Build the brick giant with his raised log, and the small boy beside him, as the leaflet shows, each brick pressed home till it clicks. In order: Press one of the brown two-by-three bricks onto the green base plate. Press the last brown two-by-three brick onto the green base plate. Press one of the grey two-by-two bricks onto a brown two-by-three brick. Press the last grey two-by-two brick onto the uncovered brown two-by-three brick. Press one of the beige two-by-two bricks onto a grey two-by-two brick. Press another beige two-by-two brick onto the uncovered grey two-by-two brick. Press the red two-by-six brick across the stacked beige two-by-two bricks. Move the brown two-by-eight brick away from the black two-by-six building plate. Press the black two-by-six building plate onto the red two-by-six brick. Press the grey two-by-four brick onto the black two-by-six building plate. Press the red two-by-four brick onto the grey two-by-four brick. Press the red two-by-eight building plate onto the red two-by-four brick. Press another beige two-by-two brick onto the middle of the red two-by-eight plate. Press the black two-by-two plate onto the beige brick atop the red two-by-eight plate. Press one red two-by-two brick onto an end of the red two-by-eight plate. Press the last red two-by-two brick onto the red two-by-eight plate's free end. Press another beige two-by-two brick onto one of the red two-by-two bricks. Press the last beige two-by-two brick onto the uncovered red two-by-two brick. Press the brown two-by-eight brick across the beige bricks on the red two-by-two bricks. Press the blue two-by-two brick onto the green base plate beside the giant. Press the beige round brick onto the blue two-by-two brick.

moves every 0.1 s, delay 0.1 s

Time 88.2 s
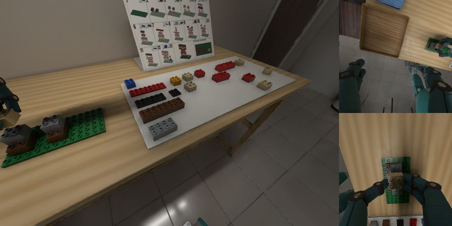C546 R422538284502600500454501589026t500479644i512522646m488521646e490463305 L370469232500600500578500563126t500575645i512426647m488426647e389433163 E461546

R495506500
R499503500500500501500
R500501500
hold
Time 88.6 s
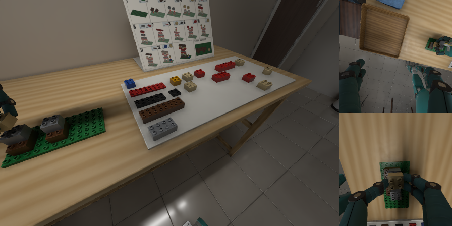C546 R421540284501600500454501589026t500479644i512522646m488521646e490464304 L370469232500600500578500563126t500575645i512426647m488426647e389433163 E461546

hold
R501504499501500501500
R501507498503500501500
R501507499
R500505500
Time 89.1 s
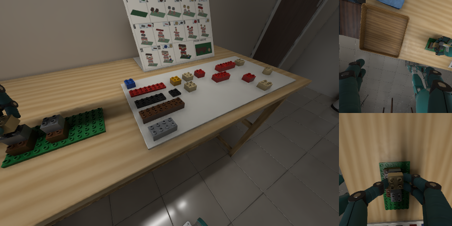C546 R421542284500600502454498589026t500479644i512522646m488521646e490465303 L370469232500600500578500563126t500575645i512426647m488426647e389433163 E461546

R500504500
hold
hold
R500504500
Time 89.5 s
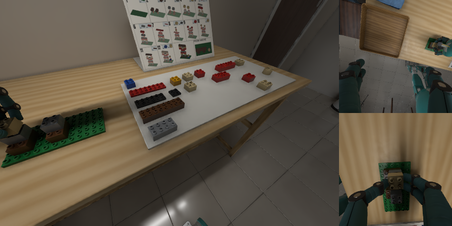C546 R421543284500600502454498589026t500479644i512522646m488521646e490465303 L370469232500600500578500563126t500575645i512426647m488426647e389433163 E461546

R501507500
R501508500
R501510500
hold
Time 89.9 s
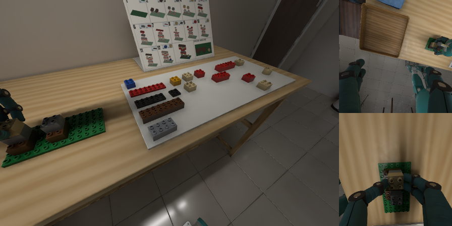C546 R421544284499600502454498589025t500479644i512522646m488521646e490466303 L370470232500600500578500563126t500575645i512426647m488426647e389433163 E461546

hold
R500503500t500513496i500488497m500488497
R500500500t500499500i500499500m500499500
R500499500t500499500i500501500m500501500
R500498500t500498500i500503500m500503500
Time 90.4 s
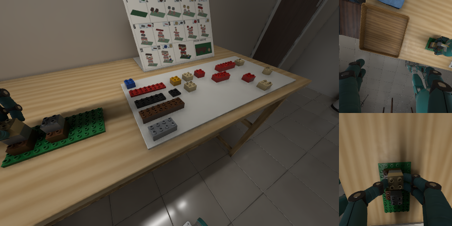C546 R421544284500600502454498589027t500478645i512522646m488522647e490466303 L370470232500600500578500563126t500575645i512426647m488426647e389433163 E461546

R501490500t500497500i500504500m500503500
R504482502t500492500i500508500m500508500
R516482508t500490500i500509500m500509500
R529487515e523485529
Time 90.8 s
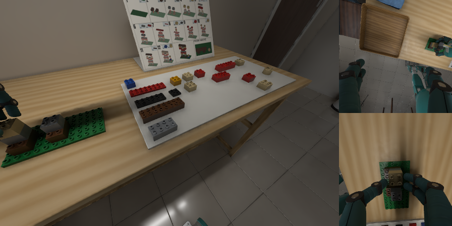C546 R422540284500600502454498589036t500473645i512527646m488526647e490464305 L370469232500600500578500563126t500575645i512426647m488426647e389433163 E461546

R539493522499499500500m500504500e532487534
R545498525t500498501e538491535
R547501525499499499500e541493533
R548503525
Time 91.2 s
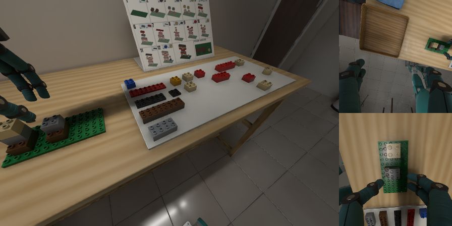C546 R438536293499600502453497588051t500466645i512533646m488533647e504458319 L370469232500600500578500563126t500575645i512426647m488426647e389433162 E461546

R547501525
R547501525
R548502526500499499500
R548502526e548492515
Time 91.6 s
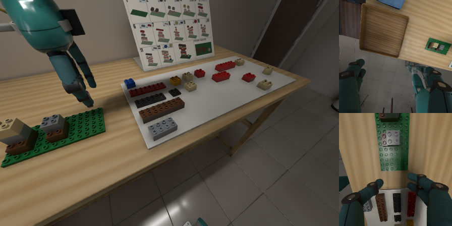C546 R461536305499600502452498588052t500465646i512534646m488533647e529455333 L370469232500600500578500563126t500575645i512426647m488426647e389433163 E461546

R547502525499499499500e549491512
R547502525e551493509
R548503525e550494505
R548501526500499500500
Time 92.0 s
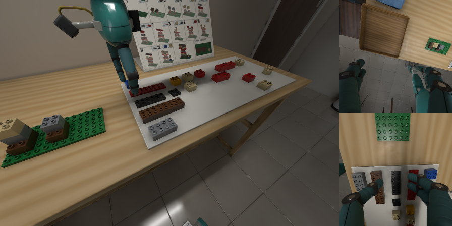C546 R483537316500600501451499587052t500465646i512534646m488533647e551452337 L370469232500600500578500563126t500575645i512426647m488426647e389433163 E461546

R548502526
R548502525
R547501525
R546502525
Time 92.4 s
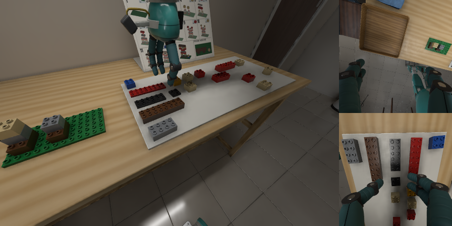C546 R504538327499600501450499587052t500465646i512534646m488533647e574449334 L370470232500600500578500563126t500575645i512426647m488426647e389433163 E461546

R540505521499499499500
R531509516
R518512510e510498496
R508513505
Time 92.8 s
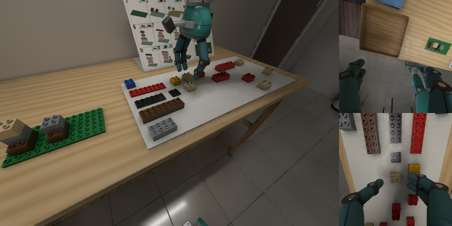C546 R518540334500600500450500586052t500465646i512534646m488533647e585448331 L370470232500600500578500563126t500575645i512426647m488426647e389433163 E461546

R501508502501500500500
R500503500
hold
hold
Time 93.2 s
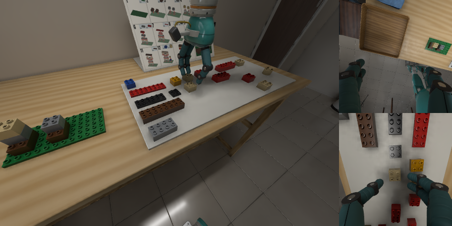C546 R521544336500600501450500586052t500465646i512534646m488533647e585449331 L370470232500600500578500563126t500575645i512426647m488426647e389433163 E461546

hold
R500509500t500505500i500496500m500496500
R500518499i500495500m500495500
R500520499t500506500m500495500
R500515500t500506500i500495500m500495500
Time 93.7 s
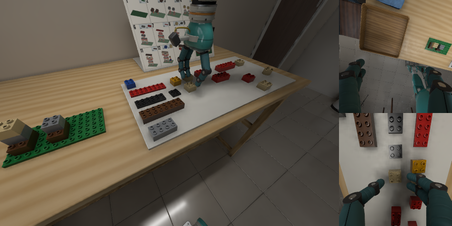C546 R521548335500600500450500586046t500468646i512531647m488531647e584451332 L370470232500600500578500563126t500575645i512426647m488426647e389433163 E461546

R500510500t500506500i500495500m500495500
R500505500t500506500i500495500m500495500
R500502500t500506500i500495500m500495500
Rt500506500i500495500m500495500
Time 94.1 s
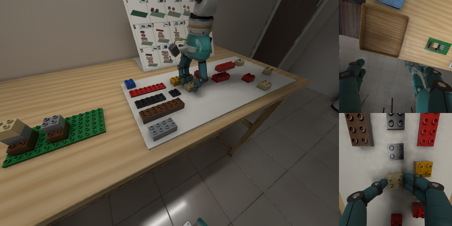C546 R520552335500600500450500586033t500475646i512525646m488525647e582453332 L370470232500600500578500563126t500575645i512426647m488426647e389433163 E461546

Rt500501500i500495500m500499500
Rt500507498i500496499m500495499
Rt500518493i500488496m500487496
Rt500527487i500481493m500479492
Rt500528486i500478492m500477491
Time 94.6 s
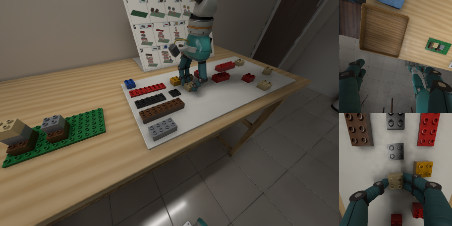C546 R520552335500600500450500586027t500479646i512523647m488523647e582453332 L370470232500600500578500563126t500575645i512426647m488426647e389433163 E461546

Rt500528486i500477491m500476491
R500499500
R500491500
R499481499
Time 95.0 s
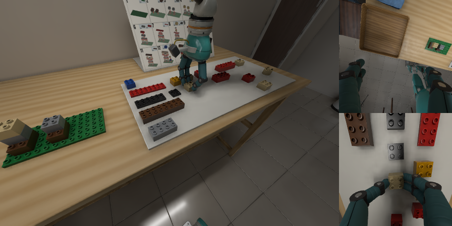C546 R521552335500600500450500586026t500480645i512523647m488523647e582453332 L370470232500600500578500563126t500575645i512426647m488426647e389433163 E461546

R492472496
R483470491
R469478484499501500500
R457489478e461501512
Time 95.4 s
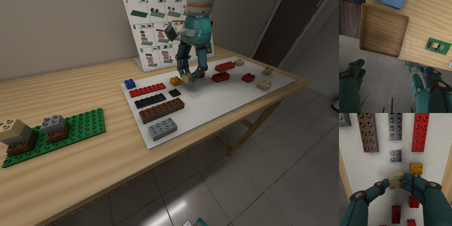C546 R517542333500600501450499586025t500480645i512523647m488523647e583449332 L370470232500600500578500563126t500575645i512426647m488426647e389433163 E461546

R452495475500501499500
R451496474
R451495475500501500500
R452497474
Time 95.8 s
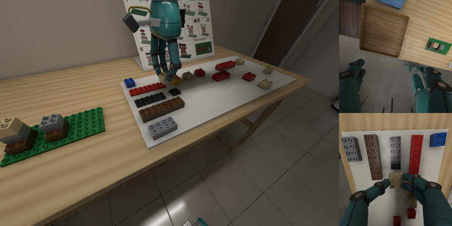C546 R497537323500600501451500587025t500480645i512523647m488523647e564450337 L370469232500600500578500563126t500575645i512426647m488426647e389433163 E461546

R452497474499501501500e448504497
R452497475
R451496475500501501500
R452497474
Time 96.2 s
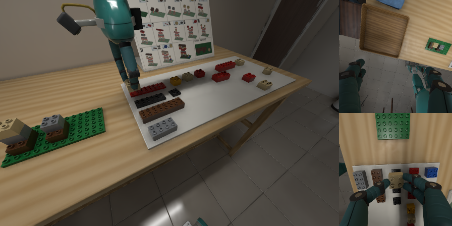C546 R476536312500600500452500588025t500480645i512523647m488523647e541453336 L370469232500600500578500563126t500575645i512426647m488426647e389433163 E461546

R452496475500501500500
R452496475
R452497474500501501500e453502477
R453498475
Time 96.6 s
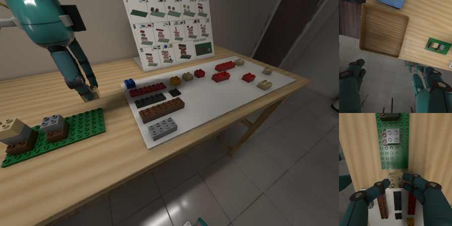C546 R454535301501600499453501589025t500480645i512523647m488523647e520456329 L370469232500600500578500563126t500575645i512426647m488426647e389433163 E461546

R461503479
R470508484500501500500
R483512492
R494513497
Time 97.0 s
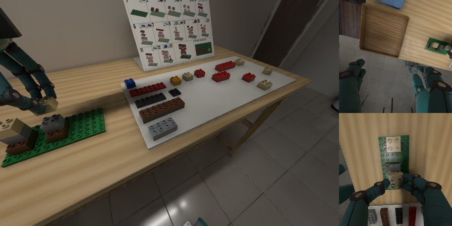C546 R437536292501600499455501589025t500480645i512523647m488523647e503459319 L370469232500600500578500563126t500575645i512426647m488426647e389433163 E461546

R499509500
R500504500
Rt500527488
hold
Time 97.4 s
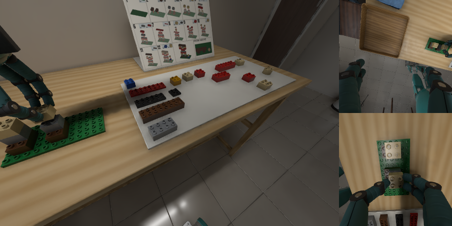C546 R435540291500600499455501589025t500480645i512523647m488523647e501461317 L370469232500600500578500563126t500575645i512426647m488426647e389433163 E461546

hold
R501502500501500502500
R502503499501500504500
R501504499
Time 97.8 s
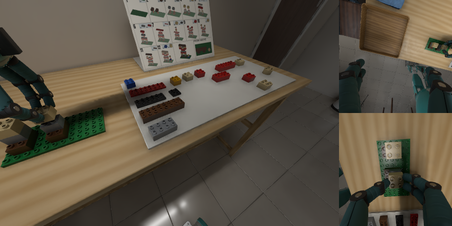C546 R435540291498600500455499589026t500480645i512522646m488522647e502462317 L370469232500600500578500563126t500575645i512426647m488426647e389433163 E461546

R500505500
hold
R500501500
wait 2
R501504500
R501507500
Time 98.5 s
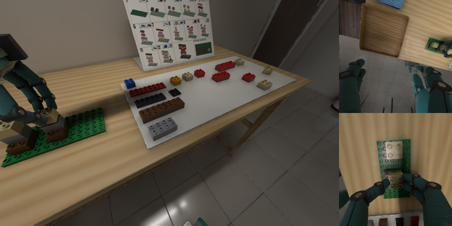C546 R435542291497600500455498589025t500480645i512522646m488522647e503462318 L370469232500600500578500563126t500575645i512426647m488426647e389433163 E461546

R502509500
R502510500
hold
hold
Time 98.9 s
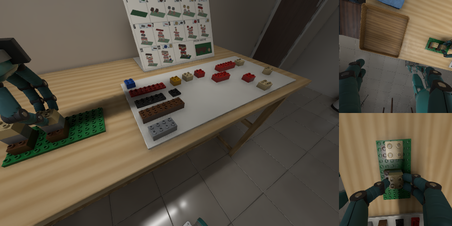C546 R435543291496600500455498589025t500480645i512522646m488522646e503463318 L370469232500600500578500563126t500575645i512426647m488426647e389433163 E461546

R501504500t500514495i500488496m500488496
R500500500t500499500i500499500m500499500
R500500500t500499500i500501500m500501500
R500498500t500498500i500502500m500502500
R501490500t500497500i500504500m500504500e500490500
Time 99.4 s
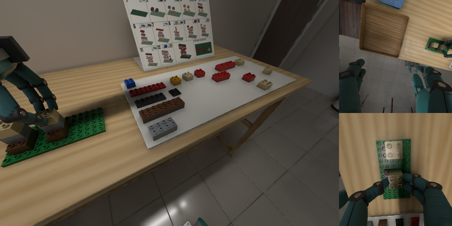C546 R435542291497600500455498589030t500478645i512524646m488524647e503463318 L370469232500600500578500563126t500575645i512426647m488426647e389433163 E461546

R503483502t500491500i500508500m500508500
R513482509t500488500i500509500m500509500
R526487517
R536493524
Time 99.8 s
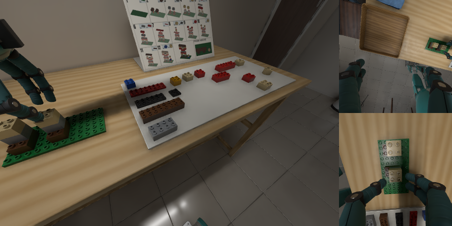C546 R438537292497600500455498589044t500470646i512531647m488531647e506459321 L370469232500600500578500563126t500575645i512426647m488426647e389433163 E461546

R542499528500499499500
R544502529e542493521
R544502529e544492518
R544501529e545494516
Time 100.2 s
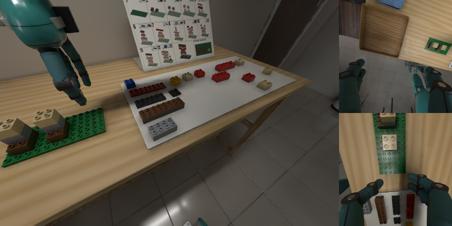C546 R456535304497600501454498589052t500465645i512534647m488534647e523455330 L370469232500600500578500563126t500575645i512426647m488426647e389433163 E461546

R544502530e546495513
R544502530
R543500530500500499500
R545502529
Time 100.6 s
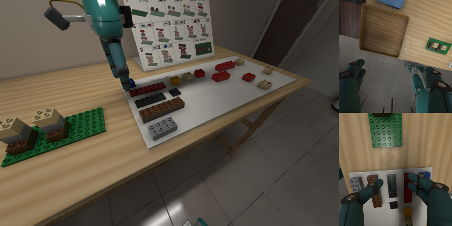C546 R477535318497600501454498589052t500465645i512534647m488534647e549452337 L370469232500600500578500563126t500575645i512426647m488426647e389433163 E461546

R544502529
R544502530e544492497
R544501530e541491494
R544501529500500499500e540493492
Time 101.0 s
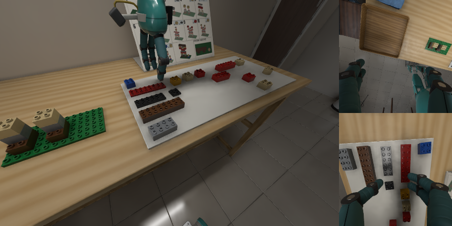C546 R495536330498600500454499589052t500465645i512534647m488534647e564450336 L370469232500600500578500563126t500575645i512426647m488426647e389433163 E461546

R544501529e538493490
R545502530
R544502530
R544501529500499499500
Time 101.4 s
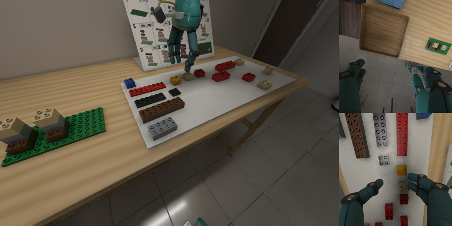C546 R514536342498600500454499589052t500465645i512534647m488534647e582447332 L370469232500600500578500563126t500575645i512426647m488426647e389433163 E461546

R544501529
R544501529
R545501529
R545501530
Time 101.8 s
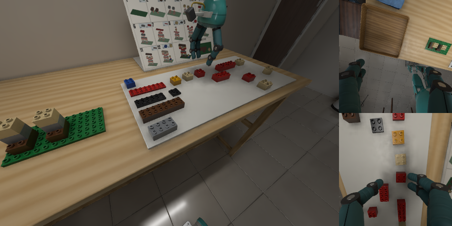C546 R534537355499600500453499588052t500465645i512534647m488534647e594445326 L370469232500600500578500563126t500575645i512426647m488426647e389433163 E461546

R544502530501500499500
R544502529
R543502528e505497495
R536504524
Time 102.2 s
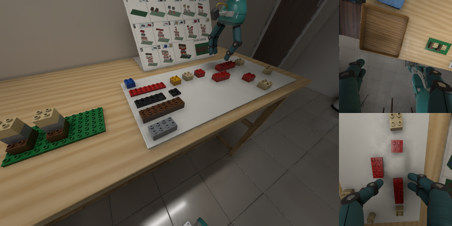C546 R553538368499600500453499588052t500465645i512534647m488534647e600444322 L370469232500600500578500563126t500575645i512426647m488426647e389433163 E461546

R528507519
R518512511
R507513505
R501509501
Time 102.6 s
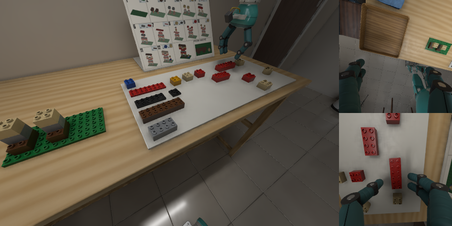C546 R566542377499600500453499588052t500465645i512534647m488534647e600446323 L370469232500600500578500563126t500575645i512426647m488426647e389433163 E461546

hold
hold
R499509500500499499500t500504500i500496500m500496500
R498518501t500505500i500495500m500495500
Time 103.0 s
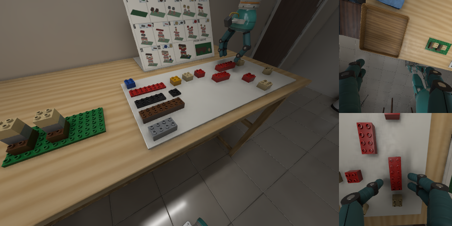C546 R566543377500600500453499588052t500465645i512534647m488534647e600446323 L370469232500600500578500563126t500575645i512426647m488426647e389433163 E461546

R499519501t500505500i500495500m500495500
R500515500t500505500i500495500m500495500
R500510500t500505500i500495500m500495500
R500505499t500505500i500495500m500495500
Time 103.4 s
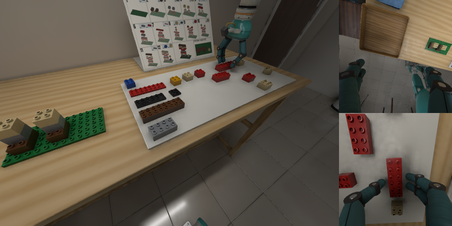C546 R566551377500600500452500588042t500470645i512529647m488529647e598450325 L370469232500600500578500563126t500575645i512426647m488426647e389433163 E461546

R500502500t500505500i500495500m500495500
Rt500505500i500495500m500495500
Rt500505500i500495500m500495500
Rt500500499i500498500m500499500
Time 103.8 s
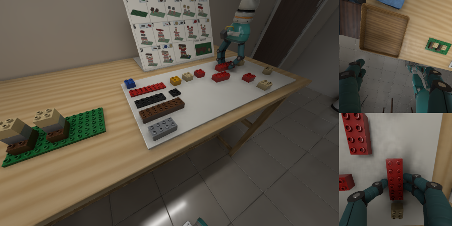C546 R566552377500600500452500588030t500476646i512523647m488523647e597450325 L370469232500600500578500563126t500575645i512426647m488426647e389433163 E461546

Rt500510496i500493497m500492497
Rt500521491i500485494m500484494
Rt500529487i500479492m500478491
Rm500479492
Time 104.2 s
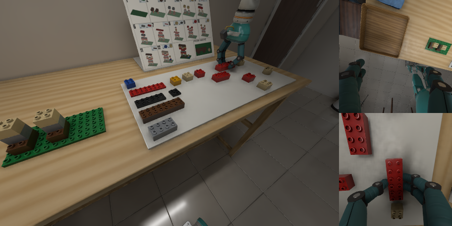C546 R566552377500600500452500588027t500478645i512521646m488521646e597450325 L370469232500600500578500563126t500575645i512426647m488426647e389433163 E461546

R500498500t500527488
R500491500i500479492
R499482499t500526488
R494473495
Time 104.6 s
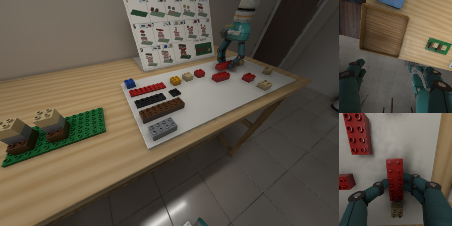C546 R566550377500600500452500588026t500479645i512521646m488521646e598450325 L370469232500600500578500563126t500575645i512426647m488426647e389433163 E461546

R485470490
R472479482
R462490475
R456495472
